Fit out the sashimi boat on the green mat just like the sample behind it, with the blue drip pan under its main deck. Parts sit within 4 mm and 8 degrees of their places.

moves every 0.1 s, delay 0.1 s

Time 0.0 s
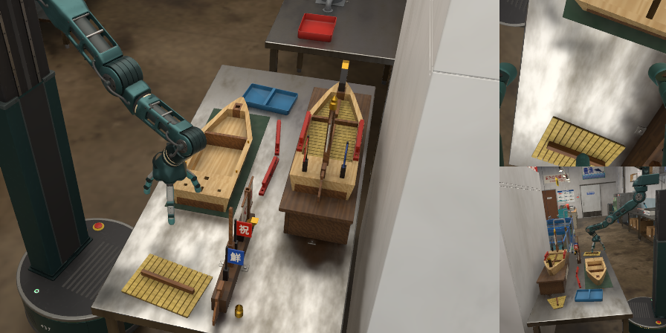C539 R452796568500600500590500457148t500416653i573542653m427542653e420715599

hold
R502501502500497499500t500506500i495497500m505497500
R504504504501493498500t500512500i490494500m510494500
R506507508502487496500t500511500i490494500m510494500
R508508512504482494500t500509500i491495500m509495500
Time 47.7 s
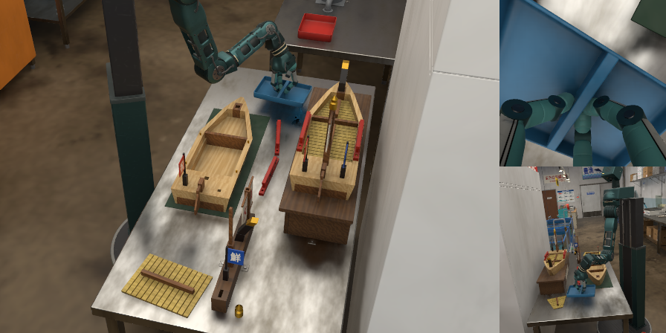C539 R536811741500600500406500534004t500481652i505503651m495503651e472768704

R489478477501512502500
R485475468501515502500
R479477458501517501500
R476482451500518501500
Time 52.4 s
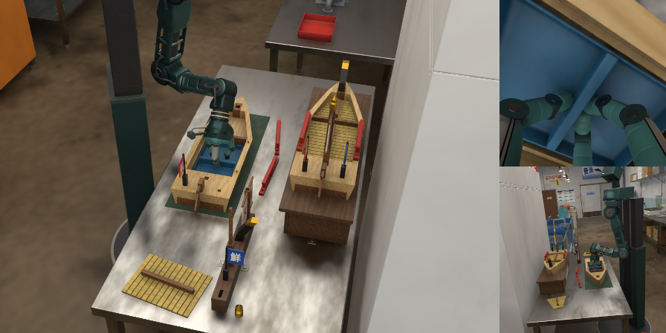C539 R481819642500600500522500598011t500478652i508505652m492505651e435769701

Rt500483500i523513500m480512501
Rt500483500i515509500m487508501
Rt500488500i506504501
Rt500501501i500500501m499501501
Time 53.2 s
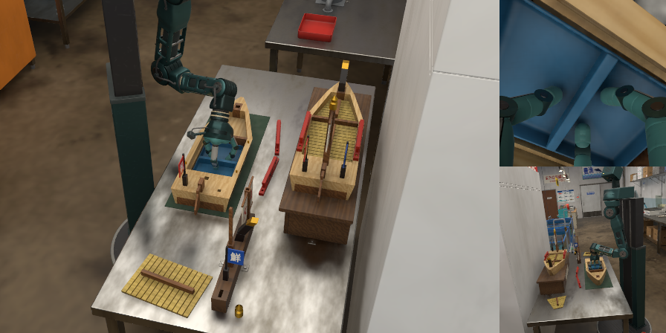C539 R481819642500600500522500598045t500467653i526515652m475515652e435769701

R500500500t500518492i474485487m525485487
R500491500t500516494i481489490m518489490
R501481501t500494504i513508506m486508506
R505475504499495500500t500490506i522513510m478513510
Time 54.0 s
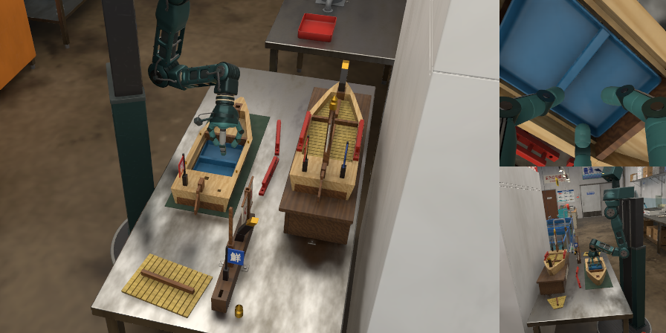C539 R490805650502600497499503600046t500469653i527516653m473516653e432769696

R539487544501474497500
R540492547501474497500
R540496549501475497500
R539499551501475497500
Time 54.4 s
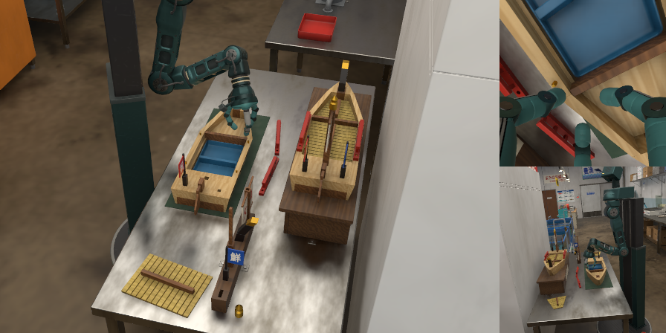C539 R504801667506600498467504594044t500470652i526515652m474515653e433770688

R538500551501476497500
R537501551500478498500
R537501552499479498500
R537501553499479498500
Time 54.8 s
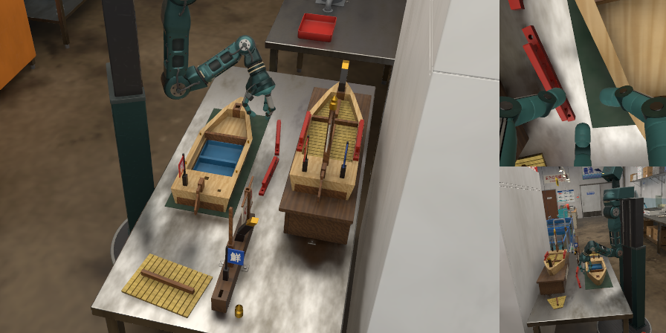C539 R521801692509600500435506576043t500470652i526515652m474515653e448772685

R537500553499479498500
R536500552498480498500
R537501551498481498500
R539502550497481499500
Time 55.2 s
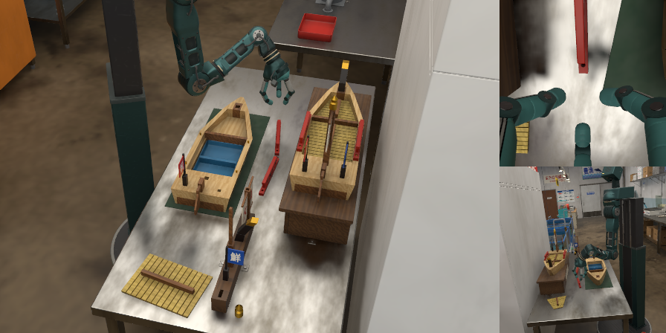C539 R536801715512599499416510553043t500470652i526515652m474515653e462772693

R541502548497481500500
R545505542498482501500
R550508536498483502500
R554512527499485503500
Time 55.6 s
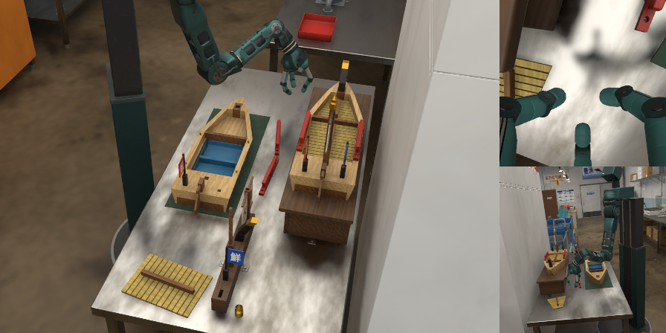C539 R554804733510599497405510528043t500470652i526515652m474515653e479766704

R556515520500485504500
R553518511501486505500
R546518504502487505500
R534516499503489504500
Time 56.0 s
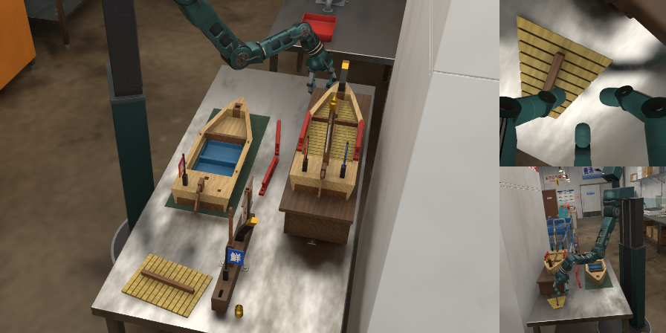C539 R575811740502600498400503508043t500470652i526515652m474515653e498755711

R523513496502491503500
R512508496501495501500
R504503498
hold
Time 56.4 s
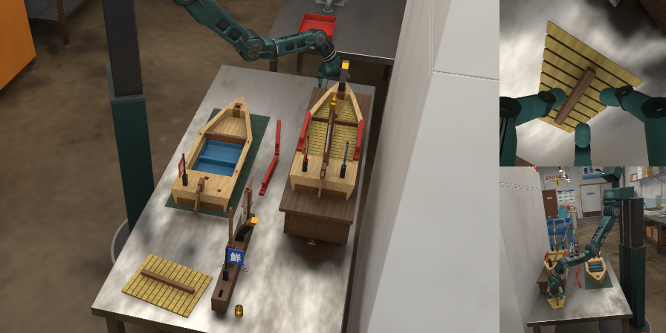C539 R581814739499600500400499499043t500470652i526515652m474515653e505750711

hold
R500507500501502500500
R500514501501503500500
R500516501
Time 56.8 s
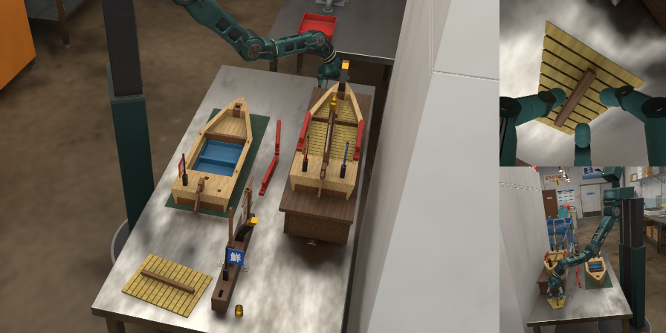C539 R581817739500600501400500501043t500470652i526515652m474515653e505750711

R500514501
R499509500
hold
hold
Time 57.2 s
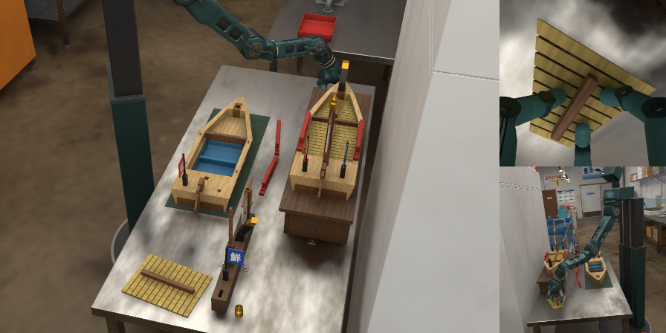C539 R581821740500600501400500502043t500470652i526515652m474515653e505749712

R500500500
hold
Rt500503500i498499500m503498500
Rt500505500i496498500m505497500
hold
Rt500505500i496498500m505497500
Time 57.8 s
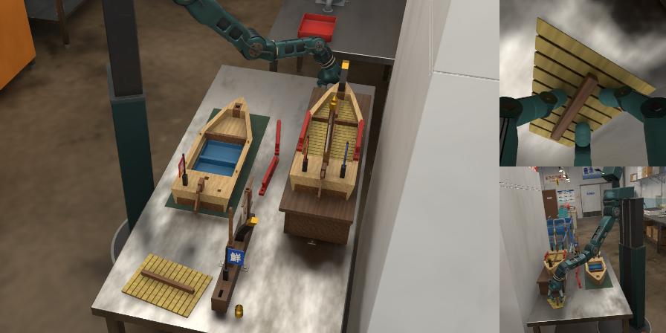C539 R581821740500600501400500502037t500474652i524514652m477513653e506749712

Rt500505500i496498500m505497500
Rt500505500i496498500m505497500
Rt500505500i496498500m505497500
Rt500505500i496498500m505497500
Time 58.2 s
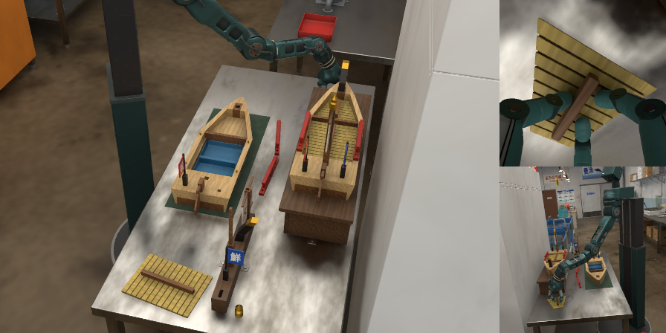C539 R581821740500600501400500502026t500479653i519511652m482510653e506749712

Rt500505500i496498500m505497500
Rt500499500i496498500m505497500
Ri496498500m501500499
Ri496498500
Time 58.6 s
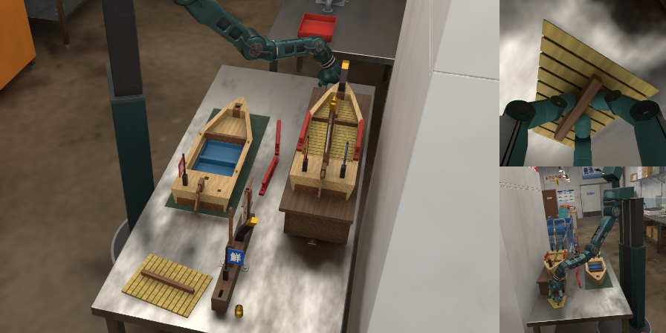C539 R581821740500600501400500502018t500481653i515509652m487508653e506749712

Ri496498500
Ri496497500
Ri495497500
Rt500501500i495497500
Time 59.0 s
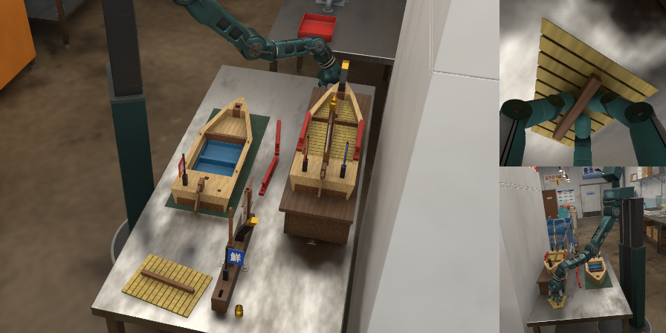C539 R581821740500600501400500502017t500480653i512507653m486508652e506749712

Ri495497499
Ri494497499
Rt500507497i492495495m506496497
Rt500519491i478487484m520488487
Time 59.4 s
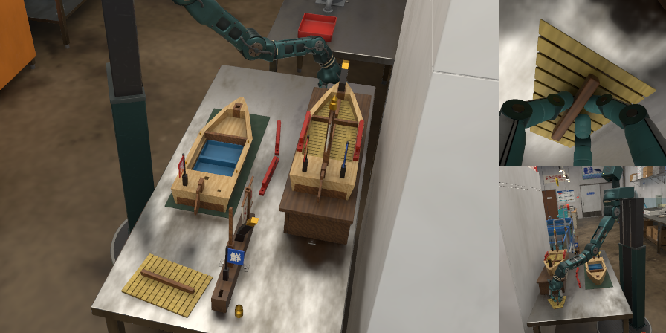C539 R581821740500600501400500502014t500479653i508505653m486508652e506749712

Rt500529483i468481470m531482475
Rt500532480i466480466m529484475
R500499500i468481468
R500492500i468481469
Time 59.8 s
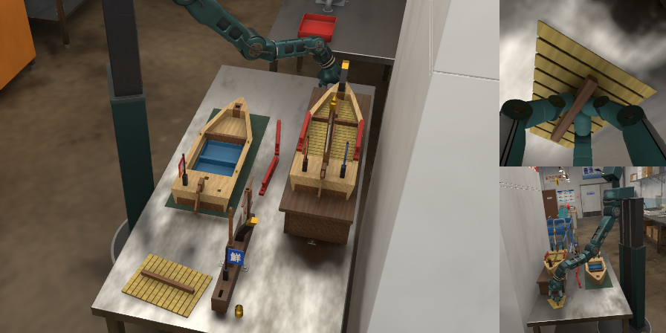C539 R581821740500600501400500502005t500481652i505503651m494503648e505749712

R500484500i468481468
R500479500
R500477500
R500475500
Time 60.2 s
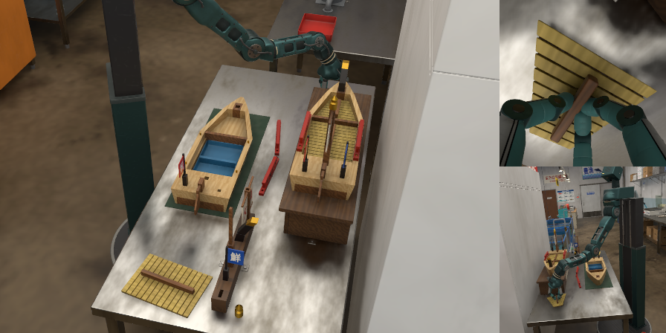C539 R581816740500600501400500502005t500481652i505503651m494503648e504750711

R500473499
R500469499
R500466500
R500469500
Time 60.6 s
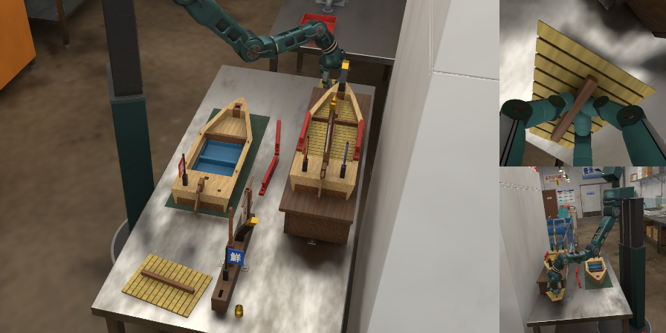C539 R581804740500600501400500502005t500481652i505503651m494503648e504750711

R500476500
R500486500
hold
hold
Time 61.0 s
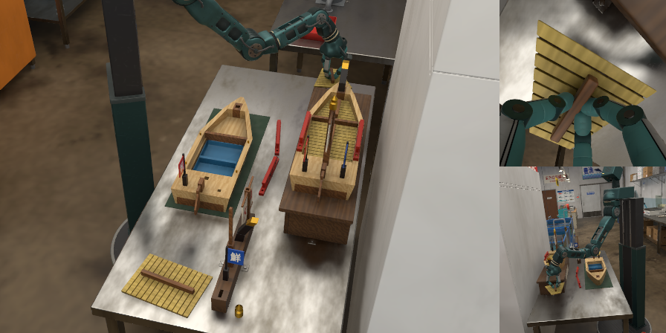C539 R581793740500600501400500502005t500481652i505503651m494503648e505749712

hold
B499500503
B496500510
B492500522
B488500534
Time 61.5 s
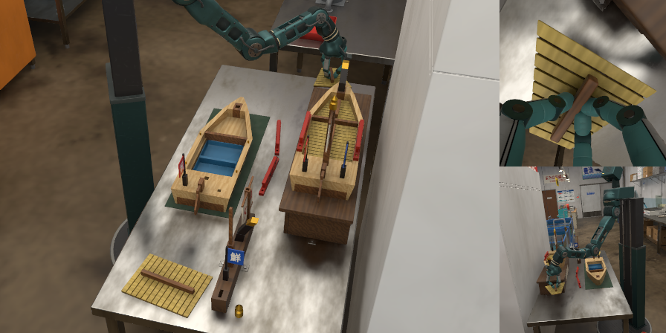C539 R579794742500600501400500500005t500481652i505503651m494503648e503749713

R498499501 B485499545
B481499555
R499499501 B478499563
B476498569
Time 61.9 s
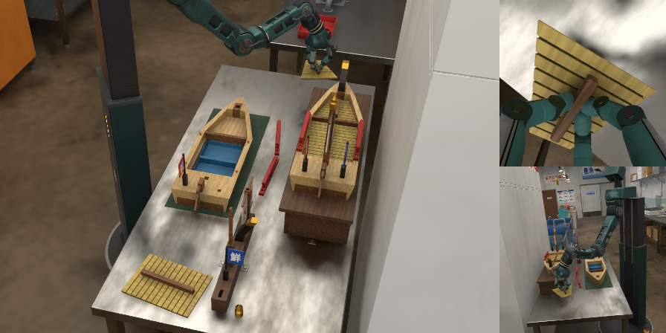C539 R563794760500600501401500486005t500481652i505503651m494503648e490749722

R499499500 B474498575
B472498578
B472498578
B472498579
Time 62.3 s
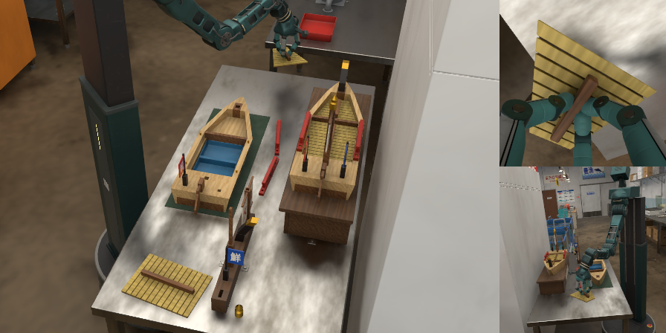C539 R531794783500600500407500464005t500481652i505503651m494503648e468749730

B473498578
R500500500 B474498574
B476498569
B478498562
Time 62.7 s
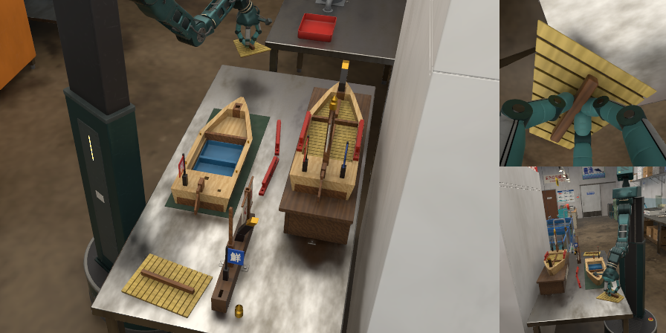C539 R494794799500600500417500444005t500481652i505503651m494503648e446749733

R501500499 B481499553
B484499543
B488499533
R502500500 B492499523
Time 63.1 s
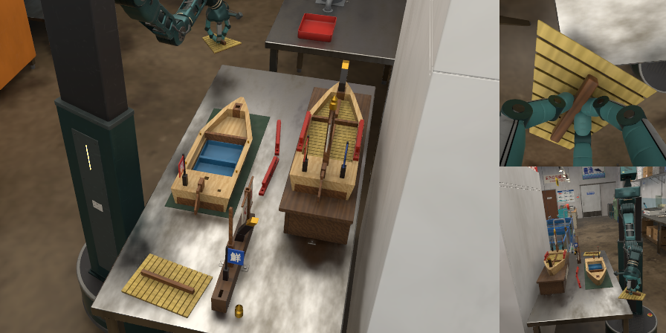C539 R469794804500600500427500432005t500481652i505503651m494503648e433749732

B496499511
R502500500 B495499503
R502500500 B488499500
B476499500
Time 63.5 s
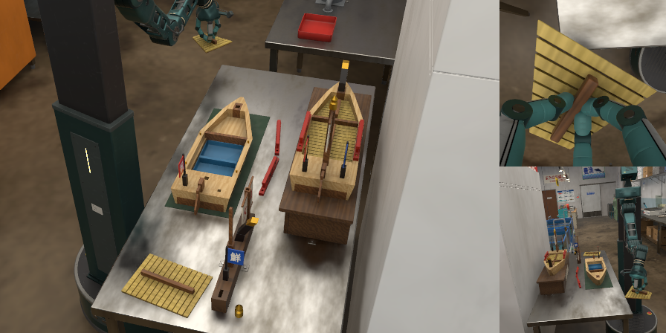C539 R464794804499600500429500430005t500481652i505503651m494503648e430749729

B464500498
B453500496
B445500497
B439500499
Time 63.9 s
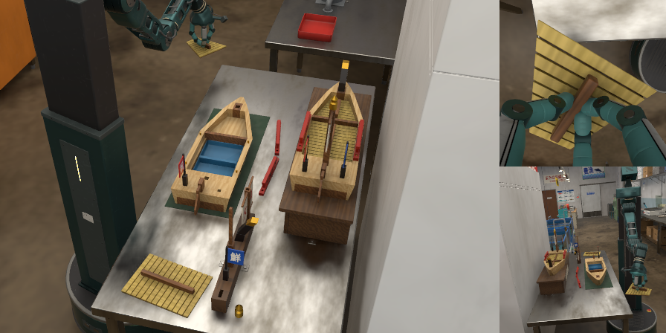C539 R455794790499600500429500430005t500481652i505503651m494503648e420749714

B435500498
B433500498
B433500499
B436500499
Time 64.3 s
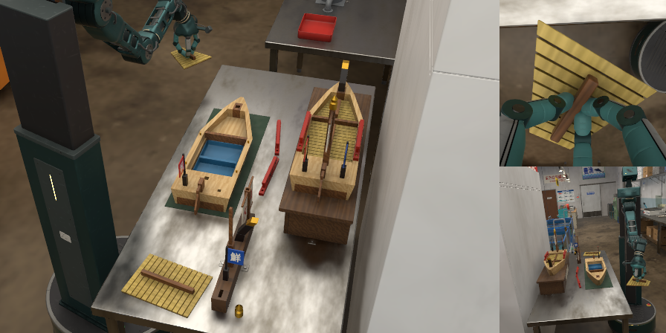C539 R441794766499600500429500430005t500481652i505503651m494503648e406749689

B442500499
B450500499
B458500499
B468500499
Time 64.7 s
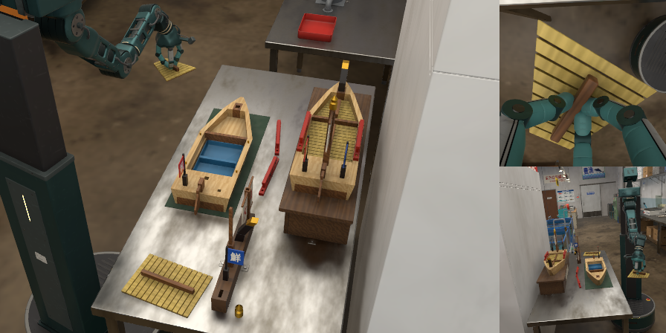C539 R428793745500600501429500430005t500481652i505503651m494503648e395749670

B480500499
hold
B499500495
B501500486
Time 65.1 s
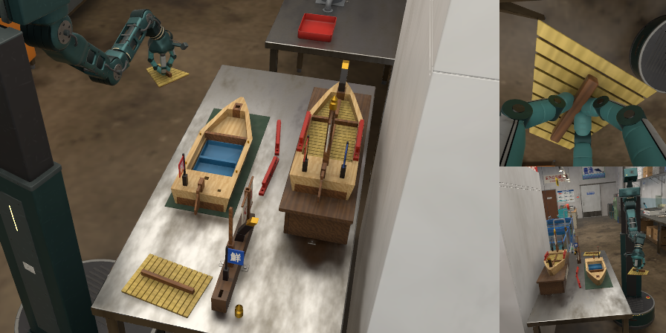C539 R426793738500600501428500430005t500481652i505503651m494503648e393749665

B500500474
B500500462
R500498497 B500500452
R501499498 B500500443
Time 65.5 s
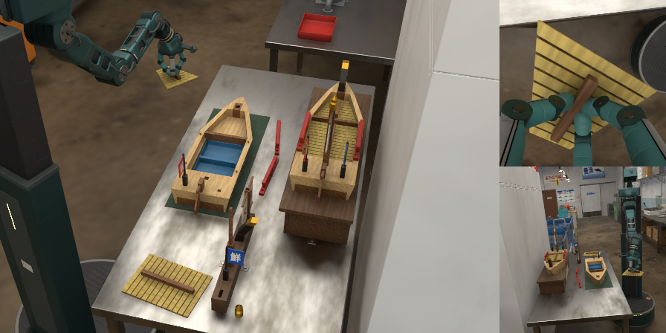C539 R436794735499600500424500435005t500481652i505503651m494503648e397749663

B500500435
R502501500 B499500428
B500500424
B500500421
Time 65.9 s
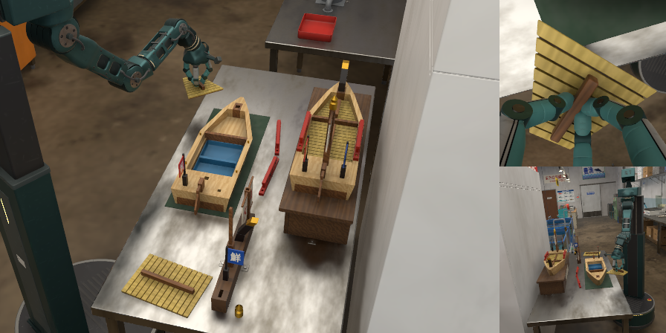C539 R465794715499600500412500453005t500481652i505503651m494503648e414749652

B500500420
B499500420
B499500423
B500500428
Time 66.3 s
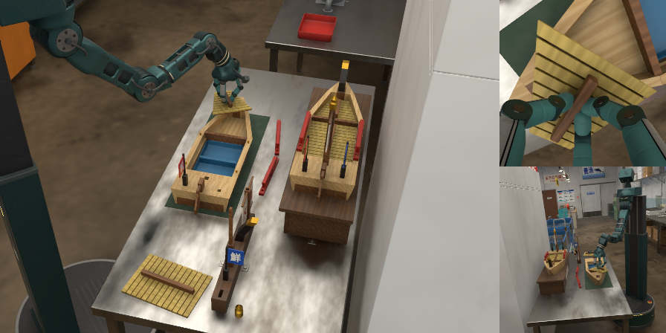C539 R491794687499600501403500475005t500481652i505503651m494503648e426749639

B500500434
B500500441
B500500450
R499499501 B500500460
